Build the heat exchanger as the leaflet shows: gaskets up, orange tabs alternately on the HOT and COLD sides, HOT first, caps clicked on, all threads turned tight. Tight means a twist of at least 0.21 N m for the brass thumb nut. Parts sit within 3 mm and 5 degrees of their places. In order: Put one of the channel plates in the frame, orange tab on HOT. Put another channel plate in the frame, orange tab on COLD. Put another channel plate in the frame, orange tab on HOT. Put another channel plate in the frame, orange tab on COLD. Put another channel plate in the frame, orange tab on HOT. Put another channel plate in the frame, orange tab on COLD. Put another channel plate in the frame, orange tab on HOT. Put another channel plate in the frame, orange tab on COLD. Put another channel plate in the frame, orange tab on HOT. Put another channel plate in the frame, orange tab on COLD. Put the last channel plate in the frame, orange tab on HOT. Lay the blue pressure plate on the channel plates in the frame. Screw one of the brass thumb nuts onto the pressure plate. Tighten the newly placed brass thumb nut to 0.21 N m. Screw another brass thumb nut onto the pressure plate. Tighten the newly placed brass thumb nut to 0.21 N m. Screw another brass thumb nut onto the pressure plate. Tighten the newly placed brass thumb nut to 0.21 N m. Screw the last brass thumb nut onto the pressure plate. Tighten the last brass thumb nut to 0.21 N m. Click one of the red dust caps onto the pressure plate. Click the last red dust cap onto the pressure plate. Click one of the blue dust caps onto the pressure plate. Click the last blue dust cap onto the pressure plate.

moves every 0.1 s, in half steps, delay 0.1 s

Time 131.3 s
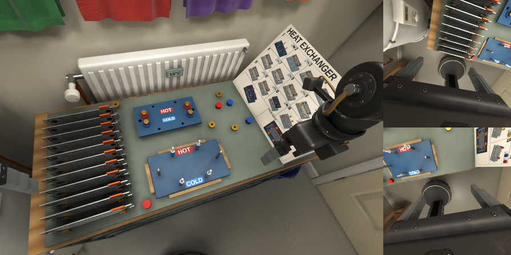C561 R568595289500600500593500536110e623510270 L434584260500600500594500535110e414502203

hold
B495500494
B484500479
R504498497 L504498497 B471501462
B464502452
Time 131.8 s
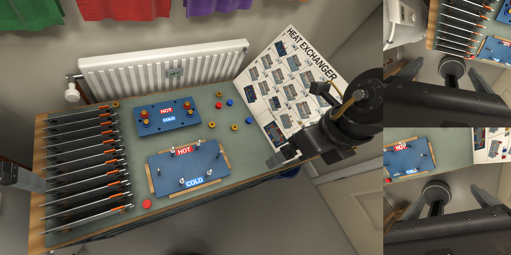C561 R573595285501600500595500532110e627510266 L439585261501600500595500532110e416502203

R513496488 B467501456
R505498494 B478501472
B492500488
R481504515 L482514513 B500500488
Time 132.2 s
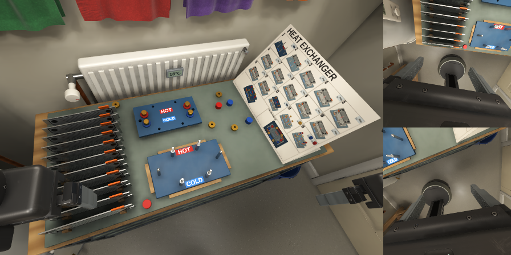C561 R595594266499600501598501522110e645510242 L458582257499600501598501521110e428502205

B501500474
R503502504 L503502504 B501500457
B500500443
L517488493 B500500434
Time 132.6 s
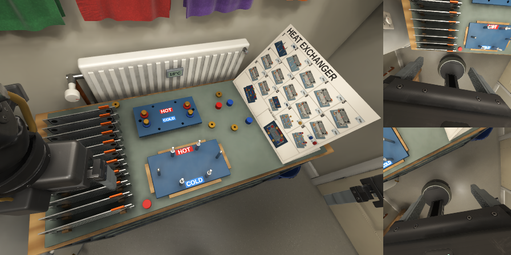C561 R603595265501600500599499513110e652510235 L466585267501600500599499513110e433502213

R506500496 B499500427
L496504504 B500500426
B500500427
B500500433
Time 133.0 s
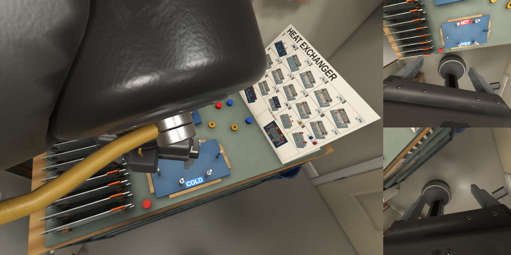C561 R631595248500600500600500492110e671510210 L498584279500600500600500492110e452502234

B500500439
B500500451
R497498501 B500500465
L492502503 B500500481
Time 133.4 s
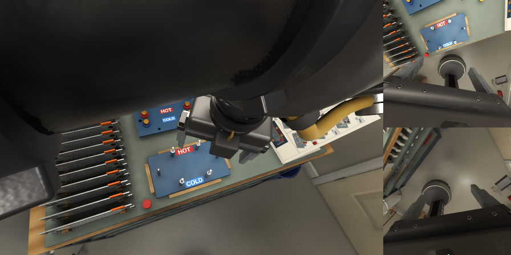C561 R649595231500600500597500476110e683510186 L523584284500600500597500475110e472502248

R491498504 L490502502 B502500498
B509500513
L497500501 B519501527
R499502506 L497502505 B530501541
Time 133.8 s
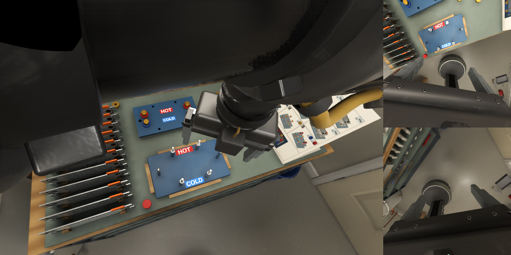C561 R648594234500600501597500476110e684510185 L522583286500600500597500476110e474502251

B539502552
R496504512 L495506509 B546502561
B551503569
R496498500 L495500497 B555504576
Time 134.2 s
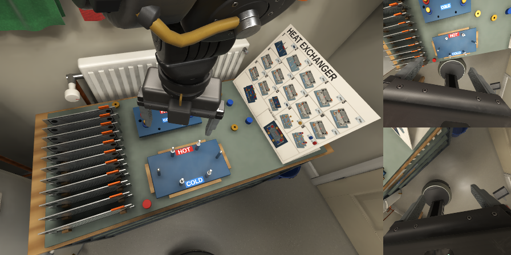C561 R634595267500600500600500491110e678510219 L501584298500600500600500491110e460502255

B557504579
B557504576
B555504573
B550503567
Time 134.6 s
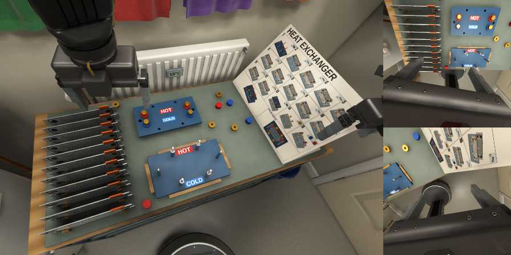C561 R605595307500600500599500514110e658510270 L468584308500600500599500514110e438502256

B544503559
B535502548
L503496495 B526502536
B517501521
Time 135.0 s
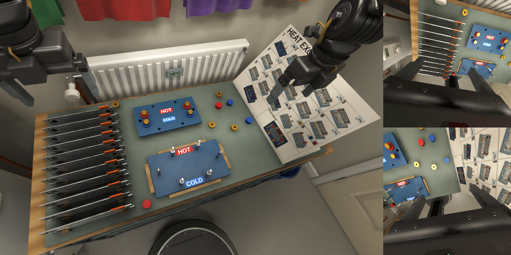C561 R578595332500600500595500530110e635510307 L443584310500600500595500530110e421502254

R507498495 L508496497 B507501508
L509496500
hold
hold
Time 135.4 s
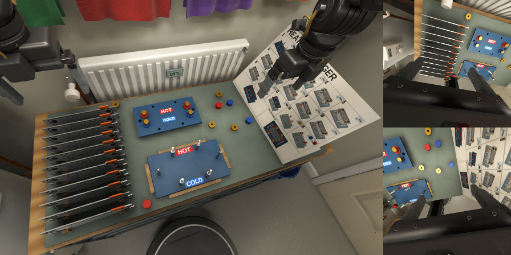C561 R575595335500600500595500533110e630510315 L441584311500600500595500532110e418502254

hold
hold
hold
hold
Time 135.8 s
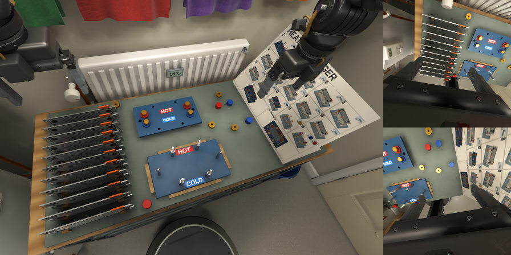C561 R574595336500600500594500533110e630510315 L440584311500600500595500533110e418502254

hold
hold
hold
B500500500
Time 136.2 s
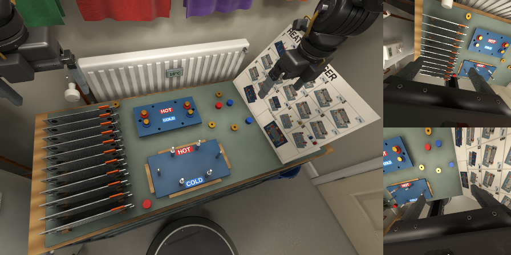C561 R575595335500600500594500533110e630510315 L441584310500600500595500533110e418502254

R500502500e499498502 L500502500e499498502
Re500494504 Le496494503
Re498490508 Le493490505
Re498486508 Le493488505
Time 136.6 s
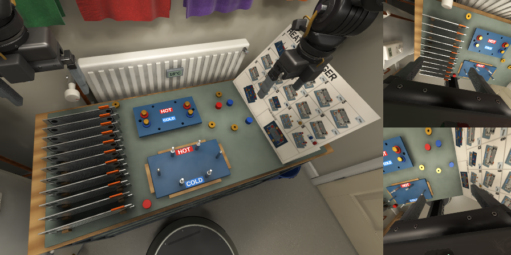C561 R574595335500600500594500533110e629510315 L440584310500600500595500533110e418501254

R500500500e498486508 L500500500e495488506
R500498500e500490504 L498500499e496490504
hold
hold
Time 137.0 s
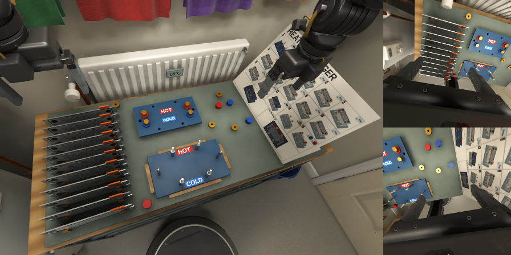C561 R574595335500600500594500533110e629507316 L440584310500600500595500532110e417499255

hold
hold
R496500496500484500478 L507514481500516500460
R492502489500468500500 L514530464500532500460
R489502486500458500500 L516542450500542500460
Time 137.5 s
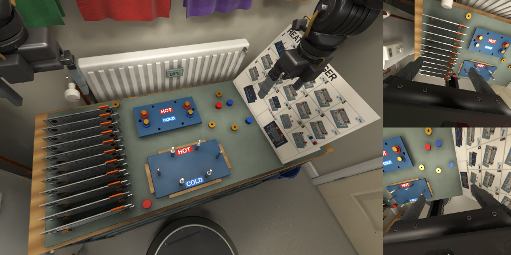C561 R574595335500600500594500535110e629507316 L441584310500600500595500530110e416499255

R489500486500456500500 L516542450500542500460
R489500486500456500500 L516542450500542500460
R491502487500456500500 L517540453500542500460
R491502487500458500500e491492500 L517542453500542500460e485512490
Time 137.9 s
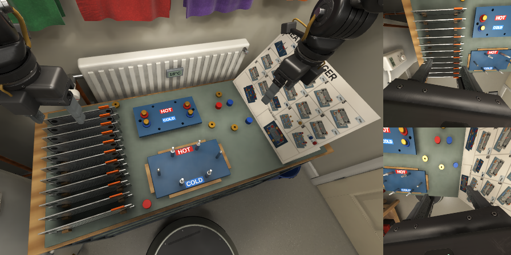C561 R572595333500600500579500561088e628507317 L444593300500600500600500502062e412502252

R491502487500458500500e491490500 L518542451500542500500
R490502488500456500500 L518542451498544499500
R490502488500456500500 L518540451498544499500
R491502487500458500500 L516542450500542500500
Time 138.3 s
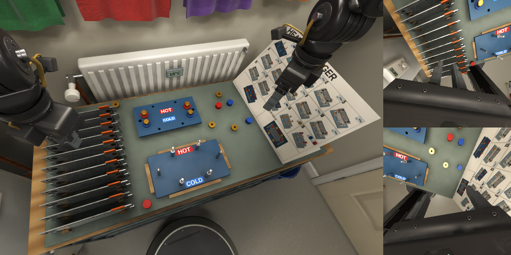C561 R570596330500600500559500581088e626505317 L447601291500600500596500473022e409505251

R491502487500458500500 L516542450500542500500
R491502487500458500500 L518542451500542500500
R490502488500456500500 L517540453500542500500
R489502486500456500500 L518542451500542500500
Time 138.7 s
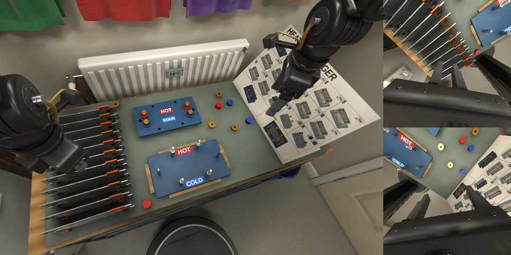C561 R569596328500600500533500594088e625505317 L450609281500600500585500447022e407510251

R489502486500458500500e489492499 L517540453500542500500e496524507
R491502487500458500500e489490499 L518542451498542499500e500526509
R490500488500458500500 L516542450498542499500e499528511
R491502487500456500500 L516542450500542500500
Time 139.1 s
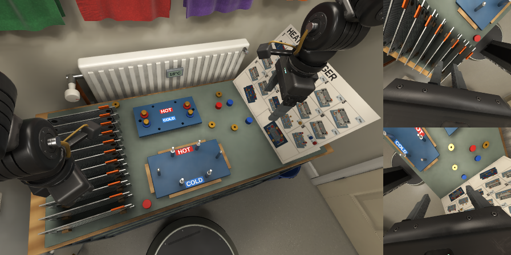C561 R567597325500600500504500600088e623504317 L454617272500600500566500425022e406515252

R491502487500456500500 L517542453500542500500
R491504487500456500500 L518542451500542500500
R490502488500458500500 L516538454500540500500
R491502487500458500500 L511524470500526500500
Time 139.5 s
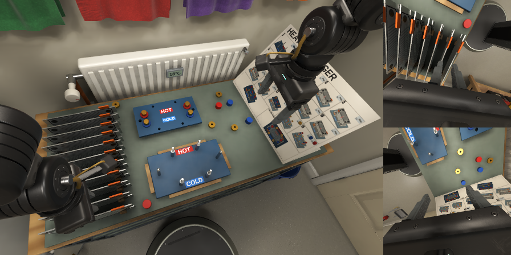C561 R565597323500600500475500597088e621504318 L457625262500600500543500410022e407522255

R489500486500458500500 L505510487500512500500
R489500486500458500500
R490502488500458500500
R490502488500458500500
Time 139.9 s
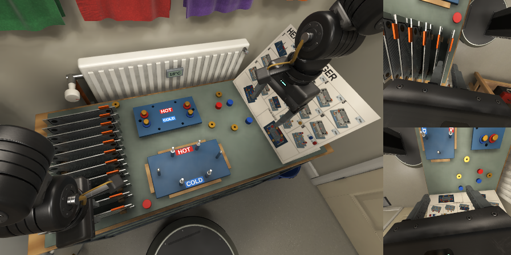C561 R563597320500600500448500586088e619504319 L458629258500600500531500405022e407526256

R490502488500456500500e491494500
R491502487500456500500e489492499
R491502487500456500500e491494500
R489502486500458500500e490496502
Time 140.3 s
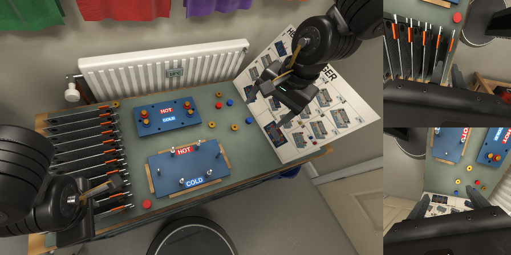C561 R561598318500600500426500567088e617503319 L458629258500600500532500405022e407526256

R491502487500458500500e490498502
R491502487500458500500e490496502
R491502487500456500500
R490502488500456500500
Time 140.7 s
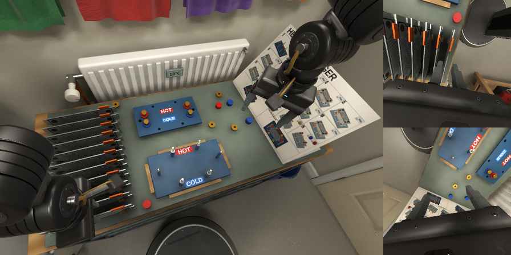C561 R559598315500600501410500543088e614502319 L458629258500600500532500405022e407526256

R490502488500456500500
R490502488500458500500
R491502487500458500500
R491502487500458500500
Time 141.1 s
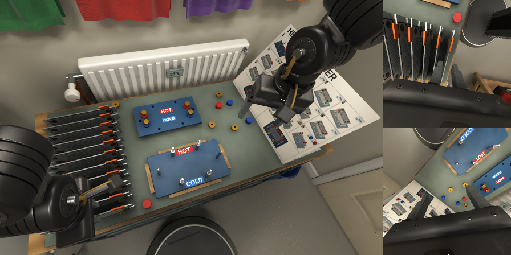C561 R557599313500600500401500515088e612502319 L458629258500600500532500405022e407526256

R489500486500458500500 L500500500
R489500486500458500500e485494499
R491502487500456500500e485494499
R490502488500456500500e487496500
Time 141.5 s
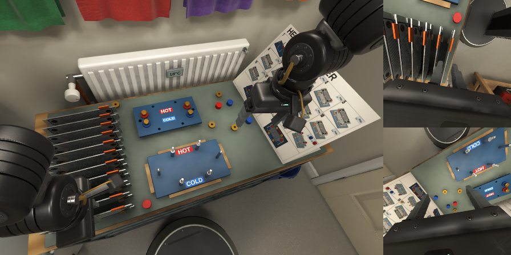C561 R555599310500600500401500486088e609502320 L458629258500600500532500405022e407526256

R490502488500456500500e486498502
R491502487500458500500e486498502
R491502487500458500500e486500502
R491502487500458500500e487500500
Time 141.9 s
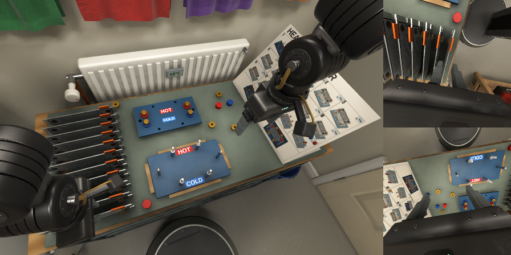C561 R554599308500600501409500458088e606501320 L458629258500600500532500405022e407526256

R491502487500458500500e487500500
R491502487500458500500e487498500
R490502488500458500500
R490502488500456500500
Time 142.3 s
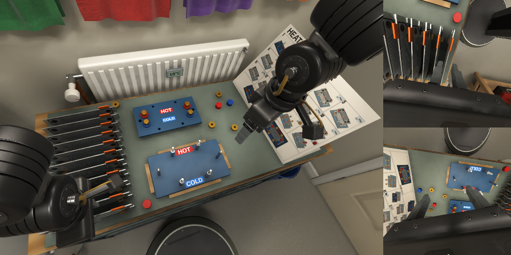C561 R552600306500600501425500434088e604501320 L458629258500600500532500405022e407526256

R491502487500456500500
R491502487500458500500
R489502486500458500500
R488502487500458500500
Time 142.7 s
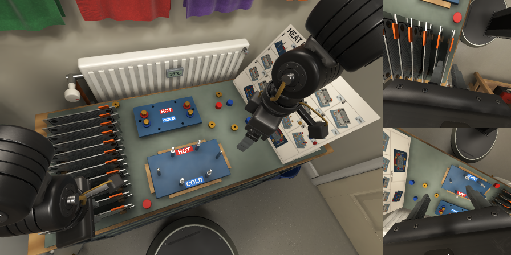C561 R550600303500600501447501415088e601502320 L458629258500600500532500405022e407526256

R491502487498456499500
R491502487498458499500e485496499
R491502487500458500500e485494499
R490500488499458502500e486494497
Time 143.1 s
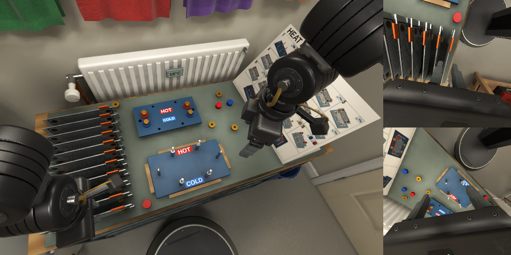C561 R548601301500600500474500403088e597502320 L458629258500600500532500405022e407526256

R491502487500456500500e486500502
R491502487500458500500e484502501
R491502487500458500500e484502501
R490502488500458500500e485500499
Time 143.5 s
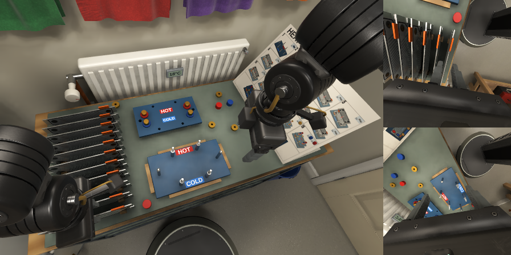C561 R546601298500600500503500400088e594502320 L458629258500600500532500405022e407526256

R490502488500456500500e485500499
R489502486500456500500
R489500486500458500500
R491502487500458500500
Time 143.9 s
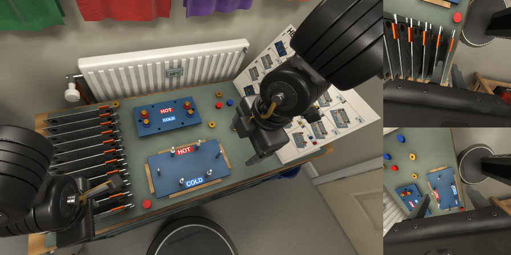C561 R544602296500600500532500405088e591502320 L458629258500600500532500405022e407526256

R492502489500460500500
R495502493499474502500
R497500496499488502500
hold
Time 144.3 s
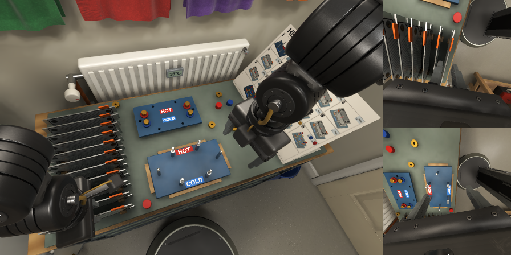C561 R542602294500600500554500416088e588502320 L458629258500600500532500405022e407526256

hold
L500524500
L500548500
L501562498e492576498
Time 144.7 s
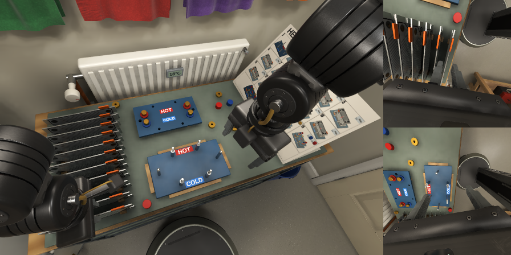C561 R542602293500600500555500417088e589502320 L458630259500600500532500405022e407527256

L500558500
L500546500
L500530500
L503514499
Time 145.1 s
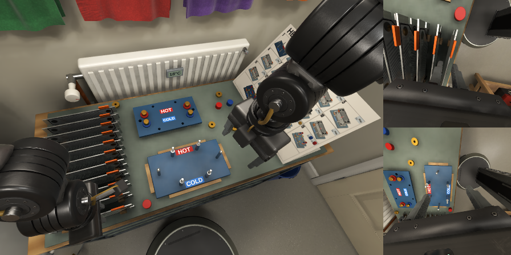C561 R542602294500600500555500417088e589502321 L458641258500600500532500405022e406540256

hold
hold
L500498500500500500478
hold
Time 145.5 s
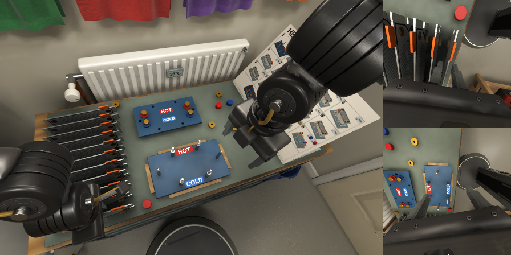C561 R542602294500600500555500417088e589502320 L459643258500600500532500405022e406542256

hold
L500500500
R498500499502500501500 L500494500
R486498502506494505500 L500464500
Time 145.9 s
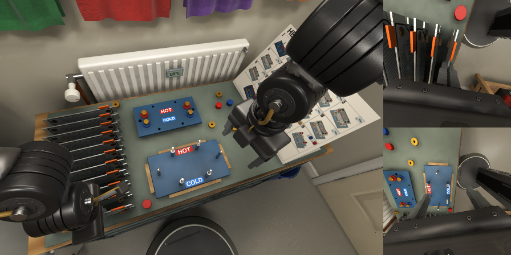C561 R542602293500600500555500417088e589502320 L459643258500600500532500405003e406542256

R472496502512488513500 L500430500496500498500
R463494502516484517500 L502416496487500495500
R460494500517484520500 L502420492473500491500
R459494502517484520500 L505430491465500489500
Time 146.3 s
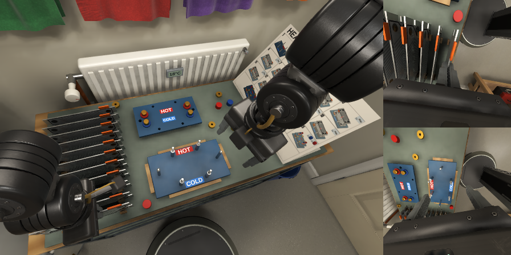C561 R538601294493600506560509420088e586502320 L458632258501600497532497405003e405533255

R460494504517484520500e483498494 L506438496463498485500
R460494504515486519500 L519446512465492485500e506462501
R461494502517486520500 L529450531468484484500
R462492501517484520500 L544460554474476485500
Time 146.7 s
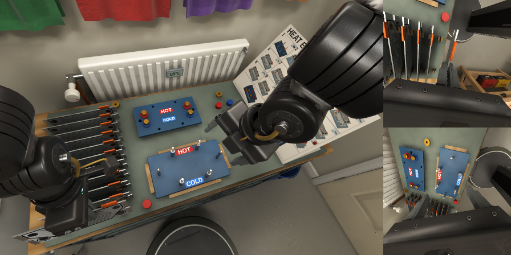C561 R530600295479597516566526429088e583502319 L460620258510596474532472409003e404523253

R463494502517484520500 L553472572479470485500
R461492502515484519500 L559478582482468486500
R461494502515484519500 L560478584485466486500
R460492500517484520500 L560478584487466487500
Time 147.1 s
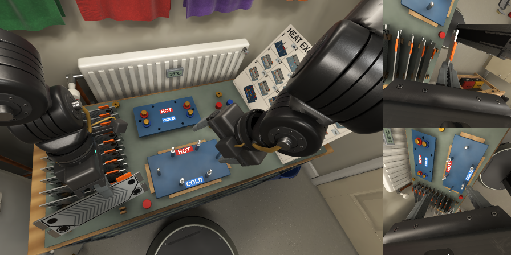C561 R522599295465591523568542440088e579504320 L470614270525589463544455422003e410523259

R460492500517486520500 L560478584487464487500
R460490500517486520500 L561476587486464488500e536516534
R462492501516484517500 L561476587485464486500e542518532
R462494501518484518500 L560476589485466486500
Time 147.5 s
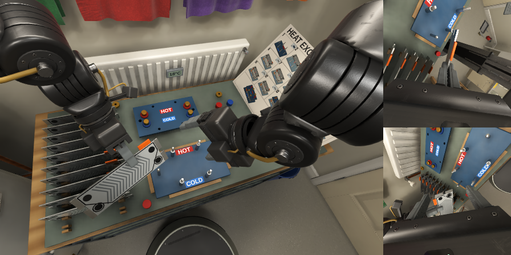C561 R514597295451583529567556452088e576508320 L481609286542583462556444439003e417527265

R458498503515486519500 L559478586485466486500
R449516508512488515500 L559478586486464488500
R445530515510490512500e512580520 L555478582488466489500
R462526512e509562513 L537486555491478491500
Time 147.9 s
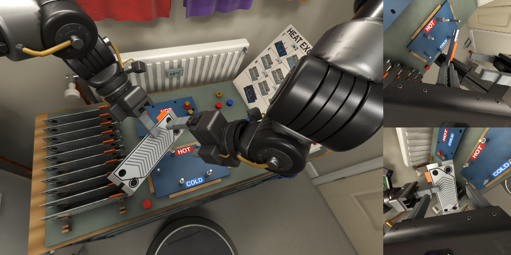C561 R506597296440573531565568465088e575517322 L493605303557574465562433460003e426531272

R485512508e505530507 L515494523
Re505508503
hold
hold
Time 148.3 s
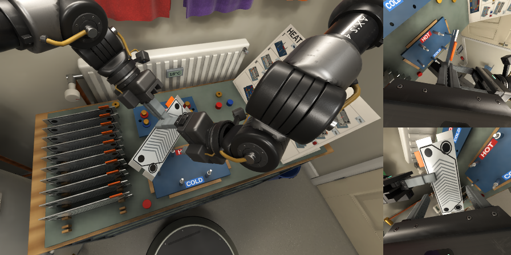C561 R501601298437571532564571469088e576524324 L498603311563570468563429468003e430533274

hold
R485518508 L502500501
R469532513
R467536512
